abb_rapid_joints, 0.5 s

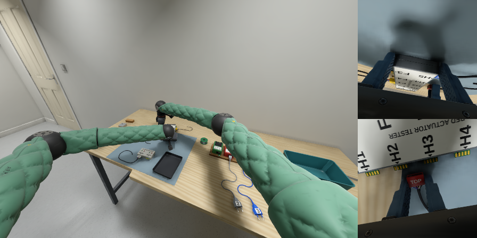R joints 82 13 -88 51 -96 85 140, 1021 -51 20, -1 0 -100, -98 21 1, 23. L joints 82 21 -99 96 44 -66 75, 871 -91 19, 60 -13 -79, 22 98 1, 69. Torso joints 616. Camera 154 -17 600, 86 -17 -49, -19 -98 0
T_ROB_R: MoveAbsJ [81.7,13.2,-88.2,51.4,-96.3,84.8,140.4], vmax, fine, tool0;
T_ROB_R: g_MoveTo 23.4;
T_ROB_L: MoveAbsJ [82.4,21.0,-98.8,95.7,44.1,-65.9,74.9], vmax, fine, tool0;
T_ROB_L: g_MoveTo 69.5;
Set_torso [616.4];

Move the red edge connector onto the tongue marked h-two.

T_ROB_R: MoveAbsJ [81.7,12.0,-88.2,47.6,-96.4,84.4,137.8], vmax, fine, tool0;
T_ROB_R: g_MoveTo 0.4;
T_ROB_L: MoveAbsJ [82.1,20.9,-98.9,95.3,44.4,-65.7,74.7], vmax, fine, tool0;
T_ROB_L: g_MoveTo 59.5;
